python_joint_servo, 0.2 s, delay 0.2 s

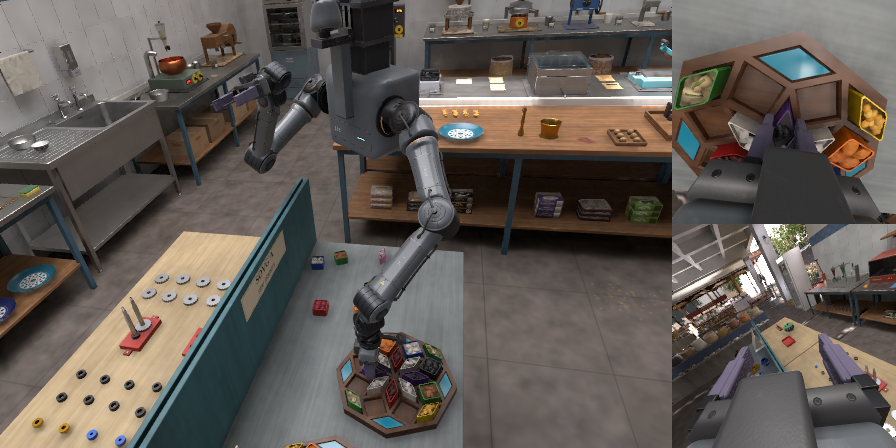R joints 56 1 -34 130 -2 -95 45, 502 -1 776, 95 30 -8, 27 -93 -26, 94. L joints 42 55 -73 64 -56 -12 41, 428 483 43, 0 0 -100, -77 -64 0, 30. Torso joints 603. Base. Camera 954 1166 1143, -46 -70 -55, -80 59 -8
right.servo_j([0.969, 0.020, -0.594, 2.269, -0.027, -1.662, 0.785])
right.gripper.move(0.094)
left.servo_j([0.725, 0.960, -1.270, 1.115, -0.985, -0.216, 0.709])
left.gripper.move(0.030)
torso.move(0.603)
base.move(0.000, 0.000, 0.000)

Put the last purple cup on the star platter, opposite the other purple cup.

right.servo_j([0.968, 0.019, -0.594, 2.269, -0.027, -1.661, 0.784])
left.servo_j([0.724, 0.955, -1.268, 1.104, -0.987, -0.208, 0.711])
left.gripper.move(0.045)
